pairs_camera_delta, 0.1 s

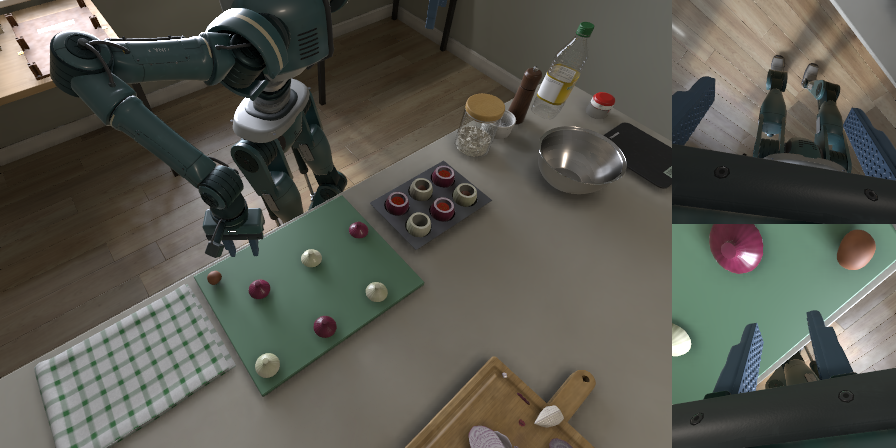R -201 57 899, 1 58 81, -100 3 0, 39. L 253 -532 1034, 0 59 81, -39 74 -54, 110. Base. Camera 1748, 0 -59 -81

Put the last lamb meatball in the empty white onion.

R: position x=-44 y=+23 z=-10 rotation rx=+0.0 ry=-0.9 rz=-1.2 | L: position x=+0 y=+0 z=+0 | base forward=+0 left=+0 turn_left=+0.0
